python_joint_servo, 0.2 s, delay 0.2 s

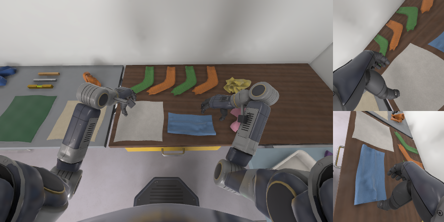R joints 10 20 13 100 35 -109 -69, 439 -221 908, 1 0 -100, 49 87 0, 74, tips 15 2 125, 21 91 125, 4 91 125, -13 91 122, -27 93 108. L joints 56 29 -66 113 26 -85 8, 468 173 941, 0 0 -100, -96 28 0, 74, tips 15 -2 124, 21 -91 125, 4 -91 126, -13 -92 121, -27 -93 108. Torso joints 623. Base. Head 0 57. Camera 103 0 1470, 54 0 -84, 0 -100 0
right.servo_j([0.177, 0.345, 0.220, 1.737, 0.604, -1.910, -1.196])
right.gripper.move(0.074)
right.move_thumb(0.015, 0.002, 0.125)
right.move_index(0.021, 0.091, 0.125)
right.move_middle(0.004, 0.091, 0.125)
right.move_ring(-0.013, 0.091, 0.122)
right.move_little(-0.027, 0.093, 0.108)
left.servo_j([0.974, 0.504, -1.157, 1.979, 0.450, -1.481, 0.137])
left.gripper.move(0.074)
left.move_thumb(0.015, -0.002, 0.124)
left.move_index(0.021, -0.091, 0.125)
left.move_middle(0.004, -0.091, 0.126)
left.move_ring(-0.013, -0.092, 0.121)
left.move_little(-0.027, -0.093, 0.108)
torso.move(0.623)
base.move(0.000, 0.000, 0.000)
head.move(-0.001, 1.001)

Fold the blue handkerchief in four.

right.servo_j([0.160, 0.397, 0.178, 1.681, 0.637, -1.984, -1.291])
right.move_ring(-0.012, 0.092, 0.122)
right.move_little(-0.027, 0.094, 0.108)
left.servo_j([1.075, 0.504, -1.161, 1.962, 0.498, -1.462, 0.051])
left.move_middle(0.004, -0.092, 0.125)
